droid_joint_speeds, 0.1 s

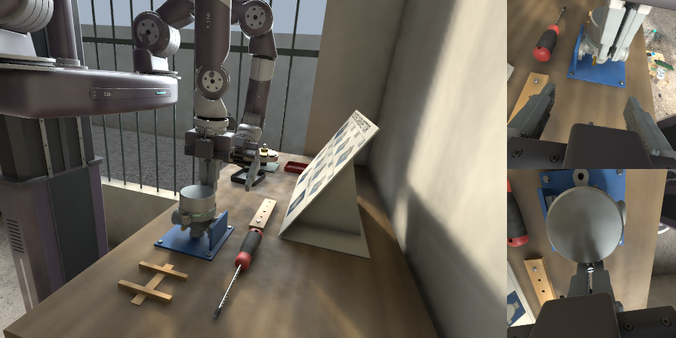R joints -31 55 -5 128 7 2 109, 333 -22 94, 0 0 -100, -100 -9 0, 8. L joints 12 49 45 90 -99 -56 -5, 348 64 80, 1 -83 -55, -100 -1 0, 90. Torso joints 848. Base. Camera 558 -514 325, -24 92 -32, 96 28 9

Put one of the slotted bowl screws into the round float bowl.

[0.01, 0.01, 0.05, -0.04, 0.09, -0.03, -0.10, 1.00, 0.00, -0.01, 0.01, 0.01, 0.01, 0.00, -0.02, 0.04, 0.000, 0.000, 0.000, 0.00]
